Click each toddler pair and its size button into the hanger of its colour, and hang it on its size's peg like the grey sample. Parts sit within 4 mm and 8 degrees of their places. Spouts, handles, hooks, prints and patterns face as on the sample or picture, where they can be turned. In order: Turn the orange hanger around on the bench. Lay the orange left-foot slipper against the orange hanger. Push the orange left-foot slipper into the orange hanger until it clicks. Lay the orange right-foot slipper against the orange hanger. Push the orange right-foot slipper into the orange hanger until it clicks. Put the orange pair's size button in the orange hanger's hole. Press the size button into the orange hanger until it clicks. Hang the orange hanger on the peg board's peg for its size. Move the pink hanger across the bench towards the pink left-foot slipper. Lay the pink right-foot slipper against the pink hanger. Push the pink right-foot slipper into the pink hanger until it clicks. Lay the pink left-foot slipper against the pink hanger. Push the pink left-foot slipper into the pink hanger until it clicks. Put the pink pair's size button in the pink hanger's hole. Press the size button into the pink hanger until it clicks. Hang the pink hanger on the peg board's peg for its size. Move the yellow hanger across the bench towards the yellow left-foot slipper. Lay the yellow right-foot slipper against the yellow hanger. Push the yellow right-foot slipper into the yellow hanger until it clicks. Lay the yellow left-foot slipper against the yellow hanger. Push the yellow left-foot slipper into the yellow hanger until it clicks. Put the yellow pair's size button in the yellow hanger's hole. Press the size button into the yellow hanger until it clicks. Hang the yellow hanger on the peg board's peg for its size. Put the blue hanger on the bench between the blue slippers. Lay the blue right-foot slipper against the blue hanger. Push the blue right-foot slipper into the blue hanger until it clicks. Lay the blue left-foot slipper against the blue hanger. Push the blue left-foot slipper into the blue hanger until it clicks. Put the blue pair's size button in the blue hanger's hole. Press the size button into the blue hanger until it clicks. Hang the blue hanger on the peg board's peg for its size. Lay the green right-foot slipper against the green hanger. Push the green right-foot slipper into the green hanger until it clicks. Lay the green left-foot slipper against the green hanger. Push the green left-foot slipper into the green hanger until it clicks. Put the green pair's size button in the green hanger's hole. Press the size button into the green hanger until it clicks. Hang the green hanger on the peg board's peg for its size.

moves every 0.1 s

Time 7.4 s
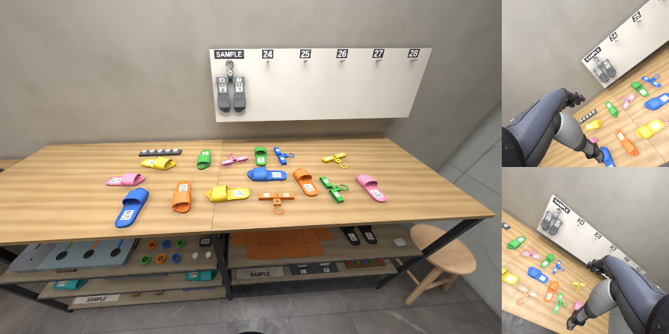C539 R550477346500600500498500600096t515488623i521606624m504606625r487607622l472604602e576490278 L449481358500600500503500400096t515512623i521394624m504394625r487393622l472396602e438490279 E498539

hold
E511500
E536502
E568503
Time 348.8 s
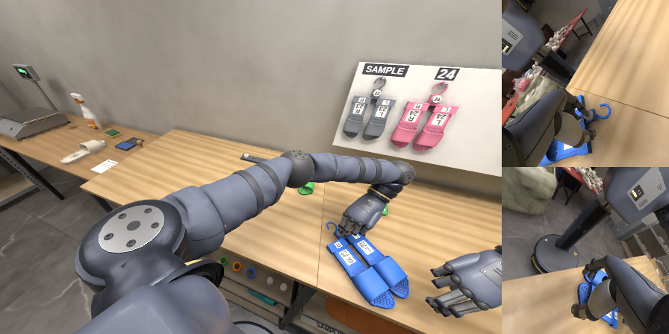C540 R610615273496599510407501462062t515508624i523585625m506585625r490540566l479539560e623559206 L579626322500600496584503554016t515475625i515432624m507457574r490460566l479461559e528568328 E548540

L504520502
L503516502
L502512501i500499502
L501508500i500499502
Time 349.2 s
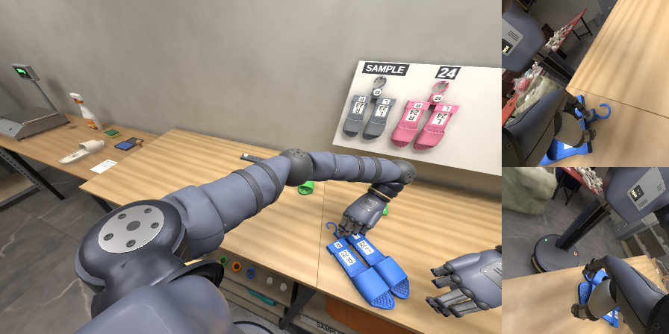C540 R610615273496599510407500462062t515508624i523585625m506585625r490540566l479539560e622559205 L579626322500600496584502554016t515475625i515432625m507457574r490460566l479461559e527567328 E548540

L500504500
L500500500i500498501
L500496500
L500492500
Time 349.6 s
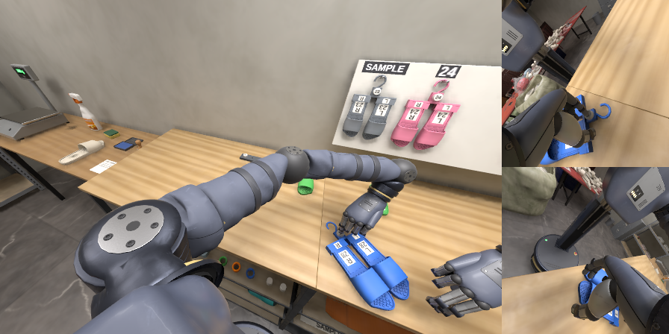C540 R609615273496599510407500462062t515508624i523585625m506585625r490540566l479539560e622559205 L578625321501600497584501554016t515475625i515431627m507457574r490460566l479461559e524566329 E548540

L500489500i500500499
L500491499e499492502
hold
hold
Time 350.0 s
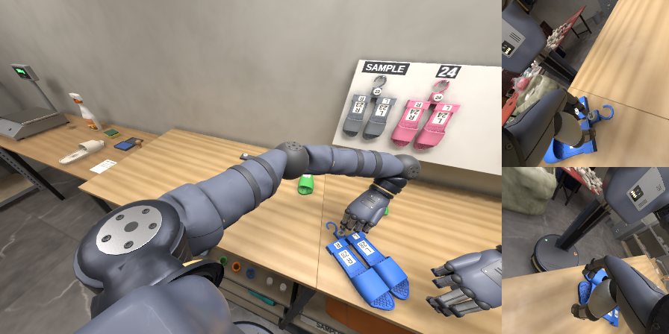C540 R609615273496599510407500462062t515508624i523585625m506585625r490540566l479539560e622559205 L578621321502600497584500554016t515475625i515432626m507457574r490460566l479461559e524564330 E548540

hold
hold
L499500500t500503501i500495501m499500505
Lt500515502i500482502m499498520
Lt500527500i503472500m497478542
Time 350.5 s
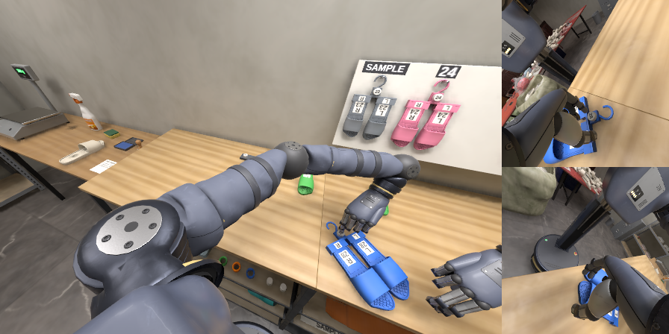C540 R609615273496599510407500462062t515508624i523585625m506585625r490540566l479539560e622559205 L578621321502600497584500554024t515480626i515424627m506457582r490460566l479461559e524564330 E548540

Lt500531497i507471497m497446544
L500500500t500523496i506480496m500447527
Li506490498m503460508
Lm503482500
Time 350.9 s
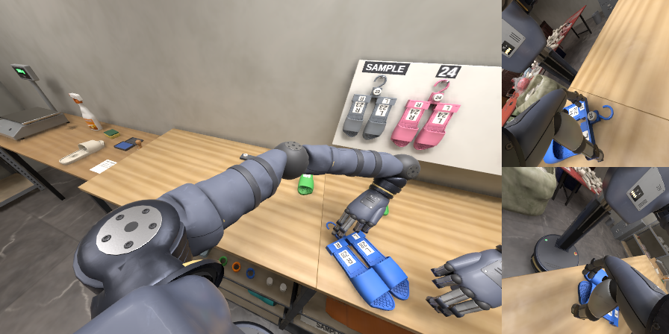C540 R609615273496599510407500462062t515508624i523585625m506585625r490540566l479539560e622559205 L578621321502600497584500554096t515511623i523394624m506398625r490460566l479461559e524564330 E548540

hold
hold
L500497500500496500500t500488501i500510501m500507500
L500494500500491501500t500483501i500515501m500512500
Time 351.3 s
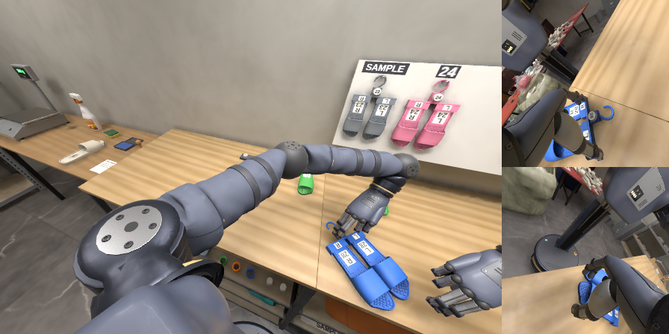C540 R609615273496599510407500462062t515508624i523585625m506585625r490540566l479539560e622559205 L578620321502600497581500558091t515505624i524401625m506398625r490460566l479461559e523564330 E548540

L500494500500483501500t500484501i500514500m500512500
L500496500500476501500t500486500i500512500m500512500
L499497501500469501500t500486500i500513500m500512500
L499496500500464501500t500487500i500513500m500512500e475501520
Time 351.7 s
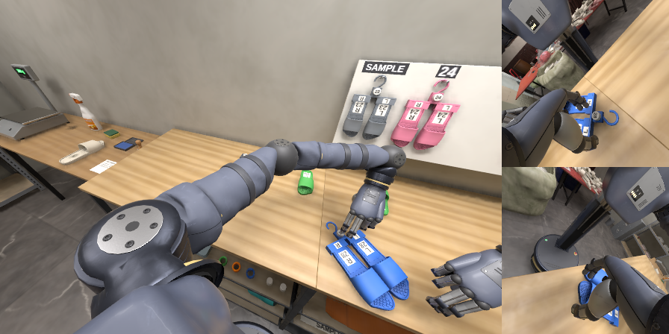C540 R609615273496599510407500462062t515508624i523585625m506585625r490540566l479539560e622559205 L578618321501600498553501585055t515486624i524418625m506414625r490460566l479461559e518565335 E548540

L499496500500461501500t500496500i500510500m500512500e470501522
L499495500501460501500t500498500m500510500e467501522
L499496499501460501500t500498500i500503500m500505500e464501521
L499496499500461500500m500503500e464501519
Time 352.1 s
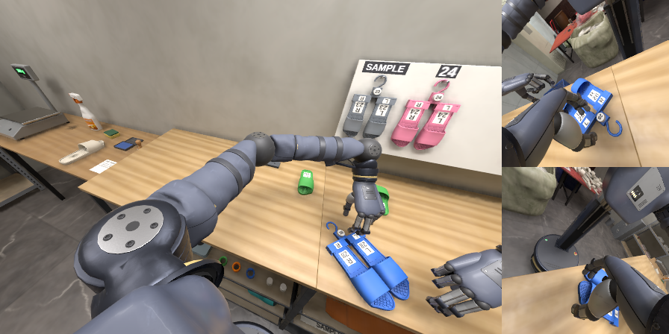C540 R609615273496599510407500462062t515508624i523585625m506585625r490540566l479539560e622559205 L578616321500600500496500600042t515482624i524426625m506425625r490460566l479461559e505565344 E548540

L498497499500461500500t500497500i500503500m500502500e462500517
L497498499501460500500t501486498i499508499m500508498r500500497l500500498
L496500498501460500500t500496500i500502500m500502500r500500499l501500500e465493513
L497501498501460500500t500502500i500497500m500498500r500500501l500500501e469489510
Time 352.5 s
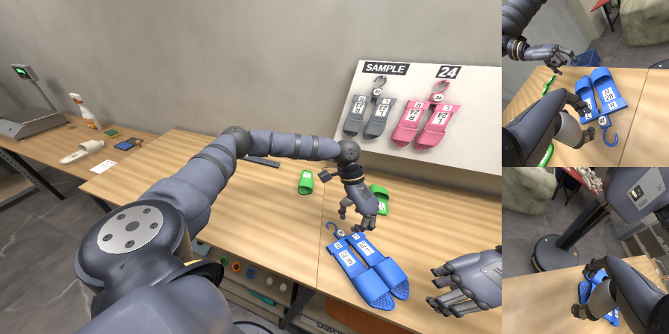C540 R609615273496599510407500462062t515508624i523585625m506585625r490540566l479539560e622559205 L577616320499600502440498580029t515474624i524431625m506430625r490460565l479461559e489564351 E548540

L497501498501460500500m500496501
L497501497501461499500r500500501
L497502497501462499500
Re500501500 L498502497500463499500e491495502
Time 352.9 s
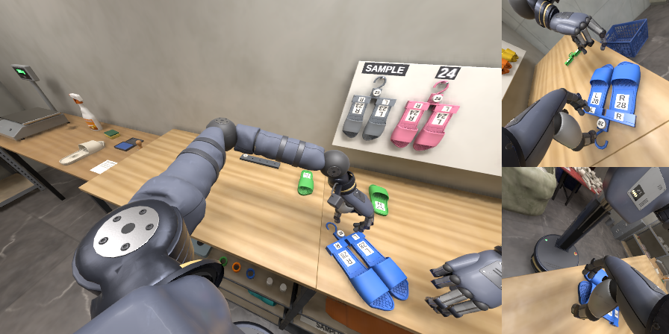C540 R609616273496599510407500462062t515508624i523585625m506585625r490540566l479539560e622559205 L575618319499600503406498535038t515480624i524426625m506426625r490460566l479461560e480559353 E548540

L498502498501463499500
L498502499501463500500
L498501499501465500500
L497502498501469499500
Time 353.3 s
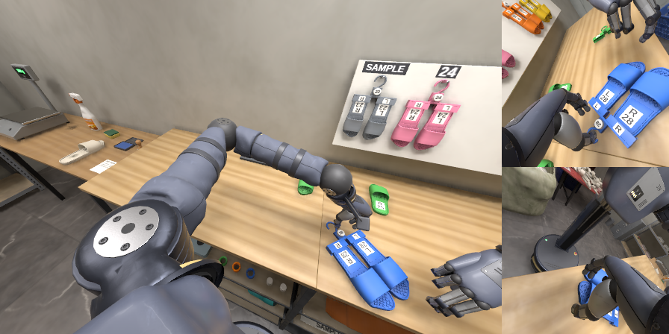C540 R609615273496599510407500462062t515508624i523585625m506585625r490540566l479539560e622559205 L574618319498600503401498488038t515480624i524426625m506426625r490460566l479461560e480559353 E548540

L498501498501476499500
L499501499501483499500
L499501500501490500500
hold
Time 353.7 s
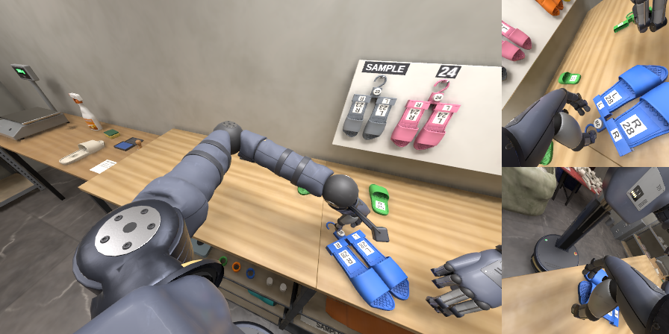C540 R609615273496599510407500462062t515508624i523585625m506585625r490540566l479539560e622559205 L573618318498600504408500461038t515480624i524426625m506426625r490460566l479461560e484561352 E548540

L500500500
hold
L500500500
L500507500
L499516500
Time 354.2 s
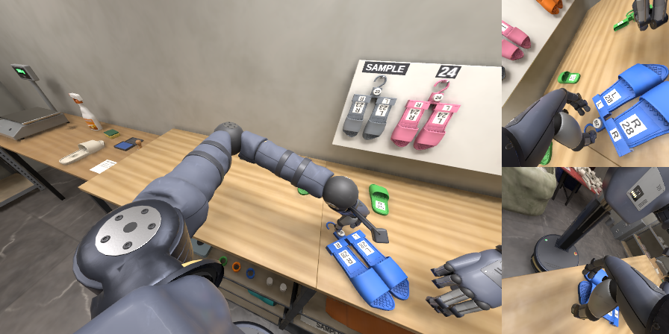C540 R609615273496599510407500462062t515508624i523585625m506585625r490540566l479539560e622559205 L574620318498600504408500462038t515480624i524426625m506426625r490460566l479461560e485561352 E548540

L499522501
L500524501
L500520500
L499514500
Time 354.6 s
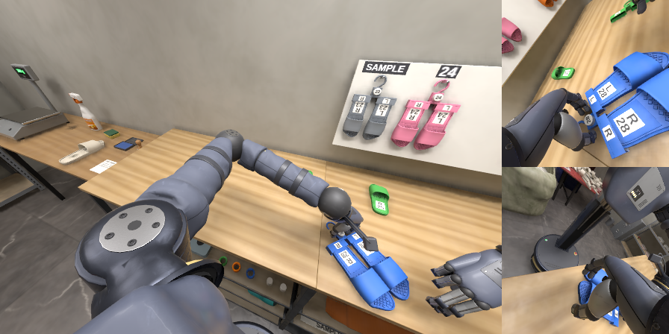C540 R609615273496599510407500462062t515508624i523585625m506585625r490540566l479539560e622559205 L573629319498600504408499462038t515480624i524426625m506426625r490460566l479461560e485567351 E548540

L500508500
L500503500
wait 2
Lt500495500i500504500m500505500
hold
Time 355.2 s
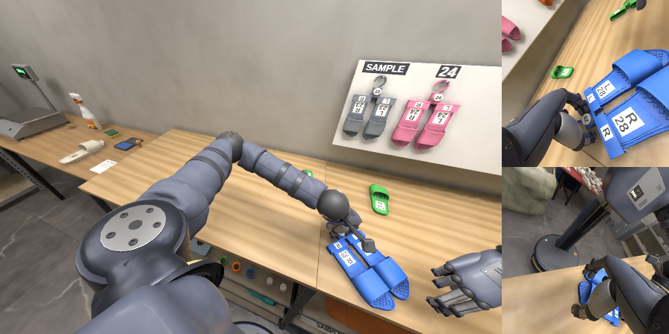C540 R609615273496599510407500462062t515508624i523585625m506585625r490540566l479539560e622559205 L573631319498600504408500462038t515479624i524427625m506427625r490460566l479461560e484568351 E548540

Lm500505500
Lt500497500i500504500m500505500
Lt500497500i500504500m500505500
Li500504500m500505500
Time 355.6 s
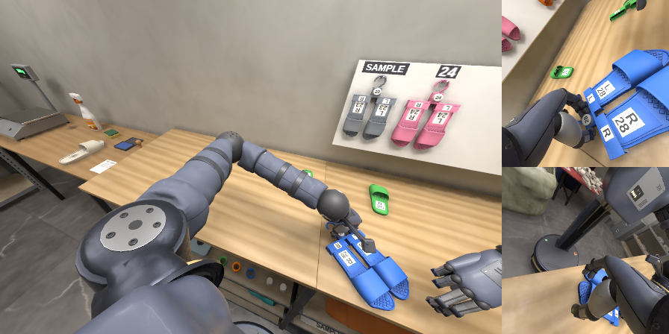C540 R609615273496599510407500462062t515508624i523585625m506585625r490540566l479539560e622559205 L573631319498600504408500462026t515474624i524432625m506434626r490460566l479461560e484568351 E548540

Lt500502500i500504500m500499499
Li500504500m500499499
Li500505500
Lt500498500i500501500m500501500
Lt501484496i499506498m500507498r500500498l500500498
Lt503471490i498512495m499513495r500500497l501500497
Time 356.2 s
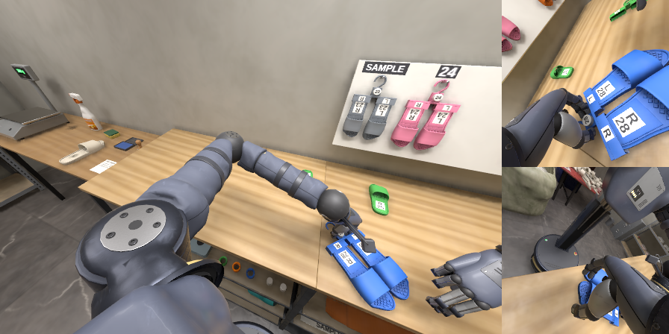C540 R609615273496599510407500462062t515508624i523585625m506585625r490540566l479539560e622559205 L573631319498600504408500462024t515473624i524435625m506435625r490460565l479461559e484568351 E548540

R501499498500502500500 L500498500t503466487i497517494m499515494r500500497
R506497491499507500500 L500490500t503468488r500500497l501499497
R511495484499514501500 L500478499i498518494m500516494r500500497
R515494477498521502500 L500465499r500500497l500500498e500481502
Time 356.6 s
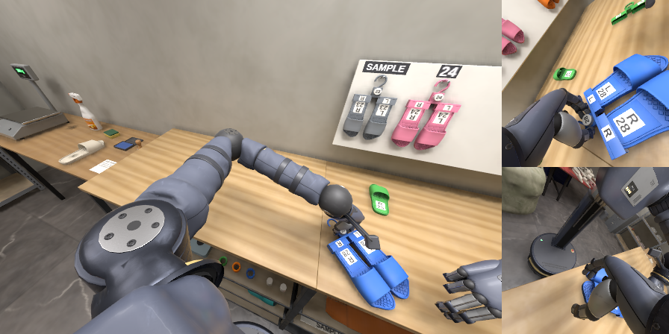C540 R612614269497600509404499473062t515508624i523585625m506585625r490540566l479539560e623558199 L573626318498600504408500462022t515472624i523435625m506436624r490460562l479460556e484566351 E548540

R517493472498527502500 L497458503t504468487r500500497l500500498e494474504
R518491471497533502500 L486458517
R516490472497537502500 L474465531499500500500r500499497l500499498
R507486478497538501500e495491450 L465478541
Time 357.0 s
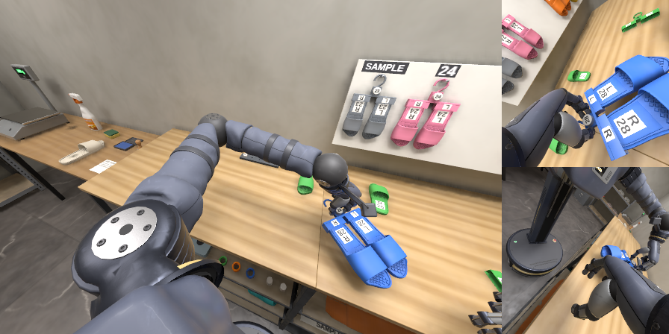C540 R619610257497600507402496520062t515508624i523585625m506585625r490540566l479539560e623557179 L567609326498600504408500462022t515473624i524436625m507436625r490460559l479460553e474556354 E548540

R496484488497537501500e493490456 L458490545
R484487504497538501500e492492469 L454495544499501499500i497517494r499499498l500499498
R476491516497538501500e494492479 L451496539
R473492522498538500500 L447495534499500500500
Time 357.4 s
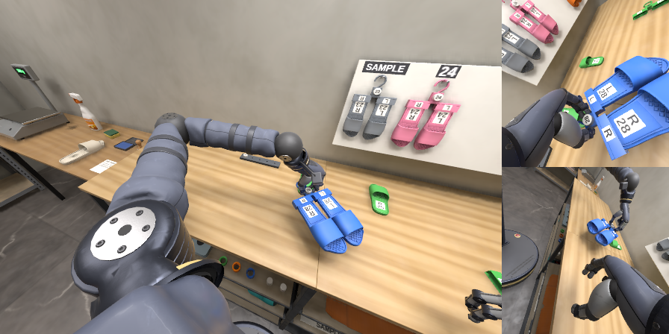C540 R613604258499600502434498575062t515508624i523585625m506585625r490540566l479539560e620554164 L545606346499600503407500463022t515472624i523436625m507436625r490458556l478459551e447555352 E548540

R472492523498536500500 L444495529r500498499
R473493522498532500500 L441495522499500500500
R476494520499526500500 L439495516498500500500
R481495516500519500500 L439495509
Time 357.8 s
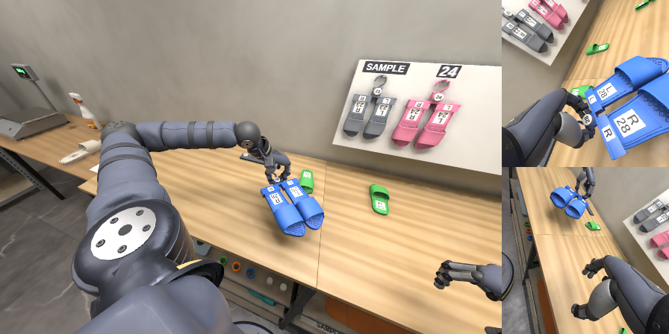C540 R602601267500600500472500596062t515508624i523585625m506585625r490540566l479539560e620549165 L520603355499600501407500462022t515472624i523436625m507436625r490457556l478458551e420555340 E548540

R487496511500512501500 L438495502499500500500
R494498505500506501500e501494505 L438495495
L442495490499501500500e457505446
L450496487e464509449
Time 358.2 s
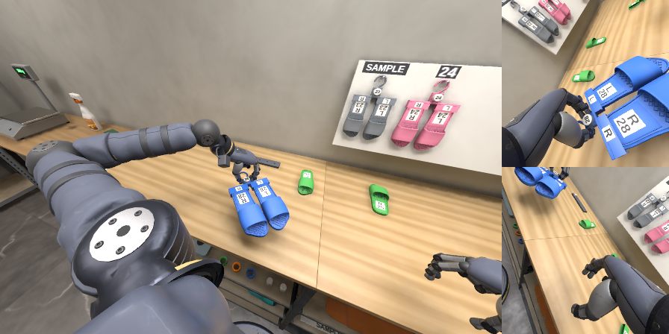C540 R600601270500600500480500598062t515508624i523585625m506585625r490540566l479539560e621547168 L494602352500600501407501463022t515472624i523436625m507436625r490457556l478458551e398556319 E548540

L459497488499500500500
L471498491
L482498494
L491499497
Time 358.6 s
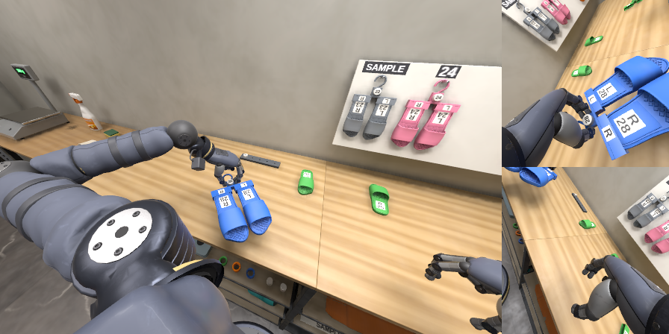C540 R600601269500600500479500598062t515508624i523585625m506585625r490540566l479539560e621547168 L482601349500600501407500463022t515472624i523436625m507436625r490457556l478458551e390558304 E548540

hold
hold
L500500501499500500500
B500500497
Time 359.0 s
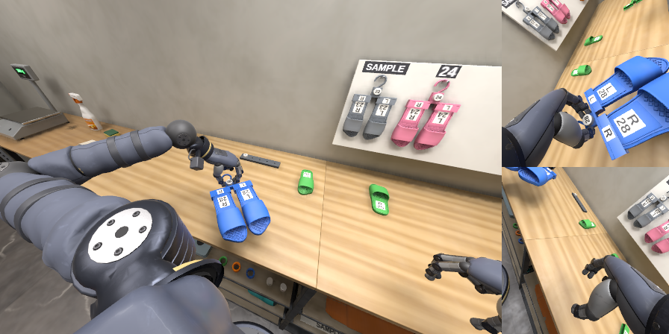C540 R600601269500600500479500598062t515508624i523585625m506585625r490540566l479539560e621547168 L482601349500600500407500463022t515472624i523436625m507436625r490457556l478458551e390558303 E548540

B500500490
B500500481
B500500472
L502499499 B500500463
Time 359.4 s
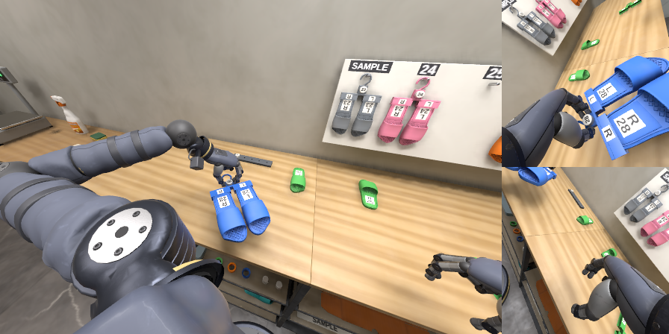C540 R600601269500600500479500598062t515508624i523585625m506585625r490540566l479539560e622547170 L482601349500600500407500463022t515472624i523436625m507436625r490457556l478458551e388558302 E548540

B500500455
R500500499 B500500448
L501500500 B500500442
B500500436
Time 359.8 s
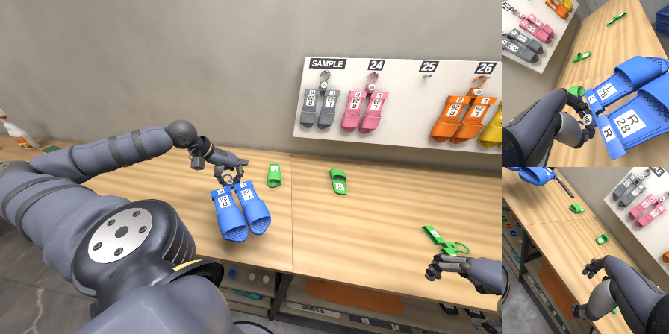C540 R600601269500600500480500598062t515508624i523585625m506585625r490540566l479539560e622547171 L482601349500600500407500463022t515472624i523436625m507436625r490457556l478458551e388558301 E548540

R501500499 B500500431
B500500426
B500500423
B500500420
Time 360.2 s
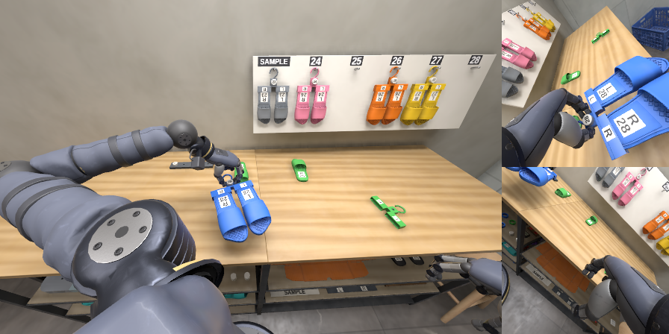C540 R600601269500600500480500598062t515508624i523585625m506585625r490540566l479539560e622547171 L482601349500600500407500463022t515472624i523436625m507436625r490457556l478458551e387558301 E548540

B500500419
B500500418
B500500418
B500500419
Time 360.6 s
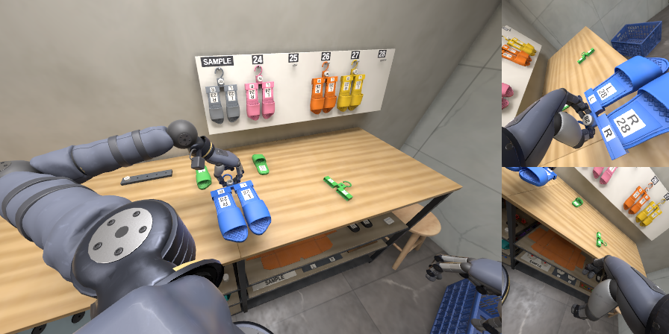C540 R600601269500600500480500598062t515508624i523585625m506585625r490540566l479539560e622547172 L482601349500600500407500463022t515472624i523436625m507436625r490457556l478458551e387558300 E548540

B500500422
B500500426
B500500431
B500500436
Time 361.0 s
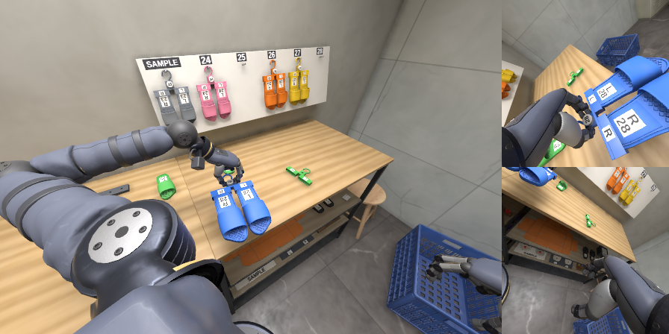C540 R600601269500600500479500598062t515508624i523585625m506585625r490540566l479539560e622547171 L482601349500600500407500463022t515472624i523436625m507436625r490457556l478458551e388558301 E548540

B500500441
B500500448
B500500455
B500500463
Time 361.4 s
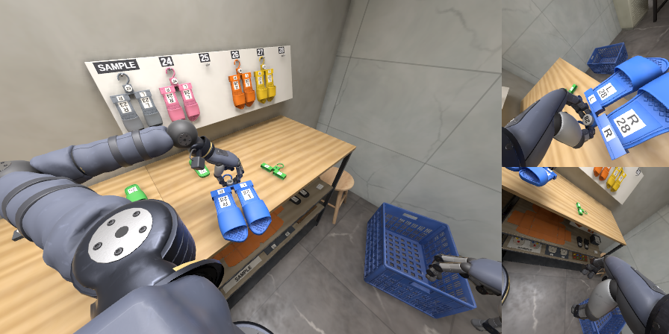C540 R600601269500600500479500598062t515508624i523585625m506585625r490540566l479539560e621547169 L482601349500600500407500463022t515472624i523436625m507436625r490457556l478458551e388558302 E548540

R499499501 L499500500 B500500472
B500500481
L499499500 B500500489
L498499500 B501500496
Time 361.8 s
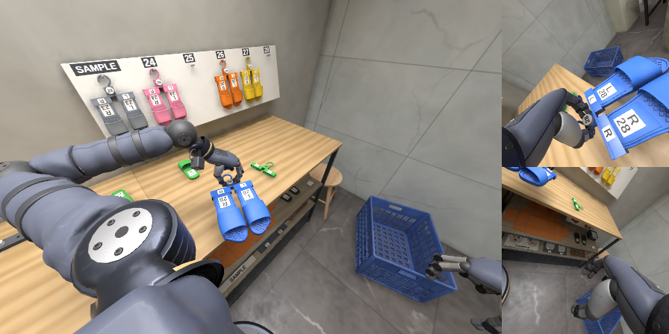C540 R600601269500600500479500598062t515508624i523585625m506585625r490540566l479539560e621547168 L482601349500600500407500463022t515472624i523436625m507436625r490457556l478458551e390558303 E548540

Li498516494m498516493 B506500500
L500500500 B514500501
R501501502 B521500501
B528500500
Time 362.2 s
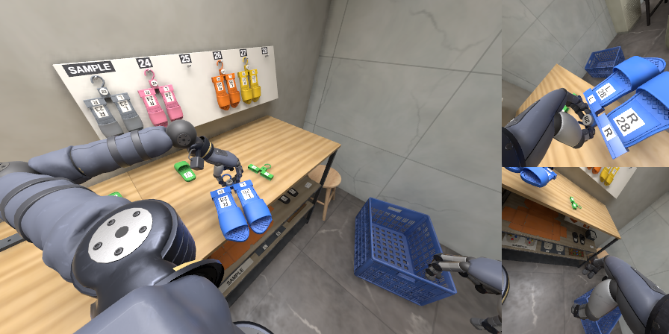C540 R600601270500600500479500598062t515508624i523585625m506585625r490540566l479539560e620547167 L482601349500600500407500463022t515473624i523435625m505436624r490457556l478458551e389558302 E548540

B536500499
B543500499
R501501500 B548500499
B553500499
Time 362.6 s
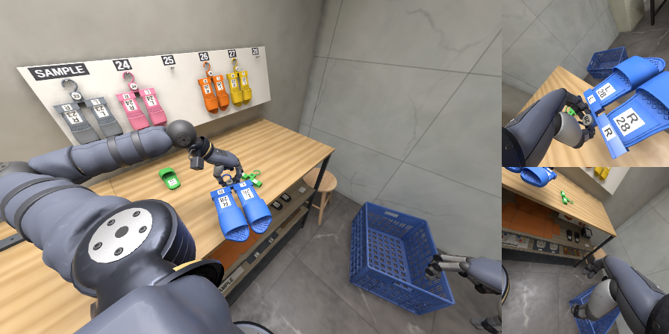C540 R600601269500600500480500598062t515508624i523585625m506585625r490540566l479539560e619547166 L482601349500600500407500463022t515473624i523435625m505436624r490457556l478458551e388558301 E548540

B558500499
B562500499
B565500499
B568500499
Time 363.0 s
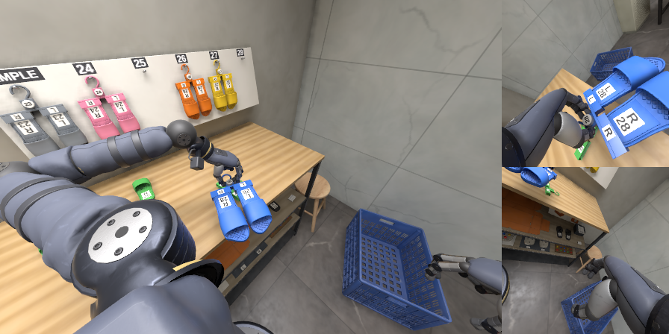C540 R600601269500600500479500598062t515508624i523585625m506585625r490540566l479539560e618547165 L482601349500600500407500463022t515473624i523435625m505436624r490457556l478458551e387558301 E548540

B571500499
B572500499
Lt502468487m500514494 B572500499
B571500498
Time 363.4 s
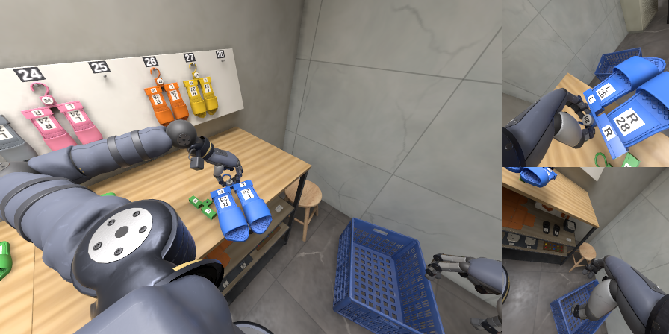C540 R600601269500600500479500598062t515508624i523585625m506585625r490540566l479539560e618547165 L482601349500600500407500463022t515472624i523435625m505436624r490457556l478458551e386558300 E548540

B569500498
B567500499
B565500499
B561500499
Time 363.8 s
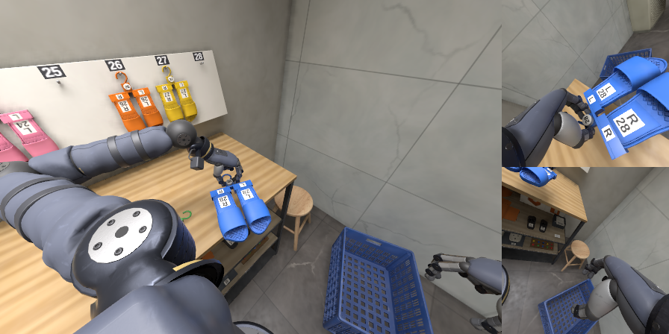C540 R600601269500600500479500598062t515508624i523585625m506585625r490540566l479539560e621547168 L482601349500600500407500463022t514472624i523435625m505436624r490457556l478458551e390558303 E548540

B557500499
B552500499
B546500499
B539500499
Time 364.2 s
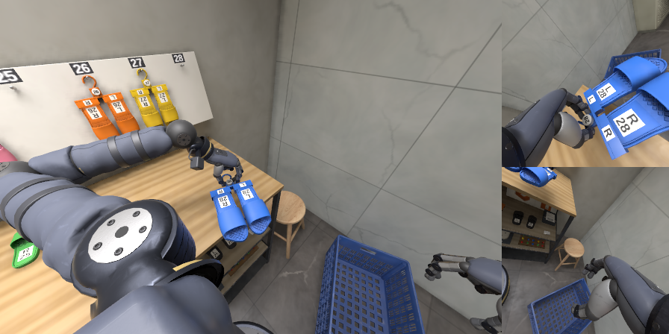C540 R599601269499600500479500598062t515508624i523585625m506585625r490540566l479539560e619547166 L482601349500600500407500463022t515472624i523435625m505436624r490457556l478458551e388558301 E548540

B533500500
B526500500
B519500500
B511500500
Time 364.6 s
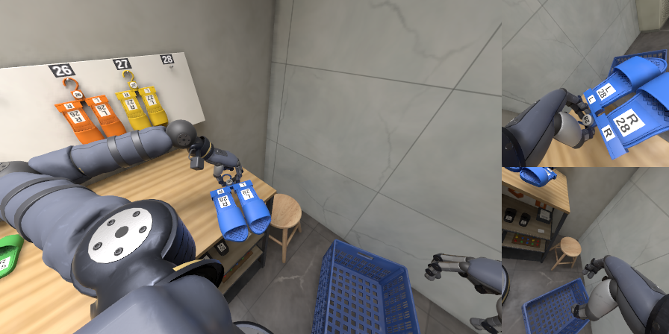C540 R599601269499600500479500598062t515508624i523585625m506585625r490540566l479539560e620547167 L482601348500600500407500463022t515472624i523435625m505436624r490457556l478458551e389558302 E548540

B505500501
B501500508
B499500522
R499500501 L499500500 B499500537
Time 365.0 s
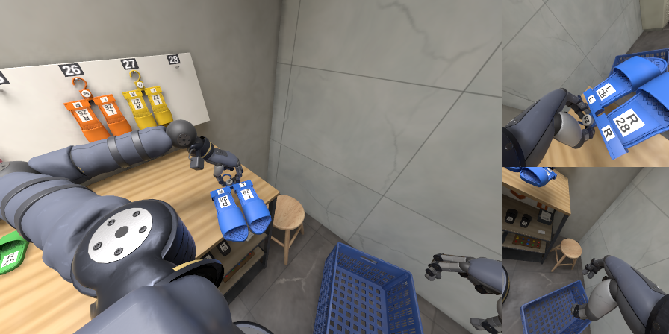C540 R600601270500600500480499598062t515508624i523585625m506585625r490540566l479539560e620547166 L482601349500600500407500463022t515472624i523435625m505436624r490457556l478458551e391558305 E548540

B500500550
B500500559
R500500501 L499500500 B500500567
B500500571
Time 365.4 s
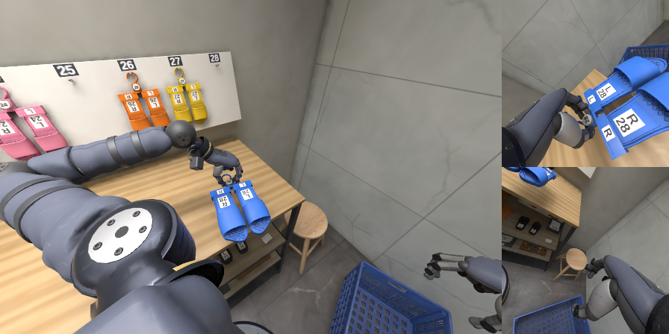C540 R599601270500600500479500598062t515508624i523585625m506585625r490540566l479539560e619547165 L482601349500600500407500463022t514472624i523435625m505436624r490457556l478458551e392558306 E548540

B500500573
L499499500 B500500572
B500500568
B500500560
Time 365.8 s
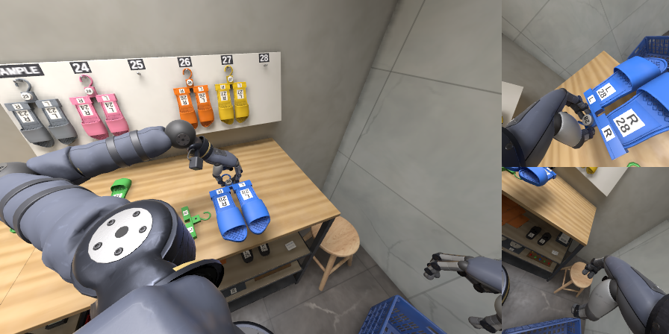C540 R600601270500600500479500598062t515508624i523585625m506585625r490540566l479539560e620547165 L481601349500600500407500463022t514472624i523435625m505436624r490457556l478458551e391558305 E548540

B500500550
L501499499 B500500538
L502499499 B500500525
R501500499 B500500510
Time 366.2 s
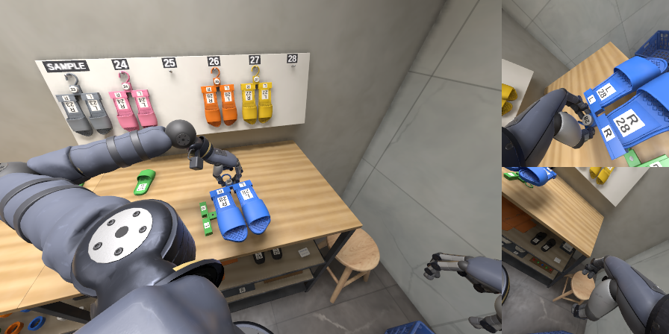C540 R600601270500600500479500598062t515508624i523585625m506585625r490540566l479539560e621547168 L482601348500600500407500463022t514472624i523435625m505436624r490457556l478458551e390558303 E548540

R501500498 L502500500
Lt502468487i499517494
hold
hold
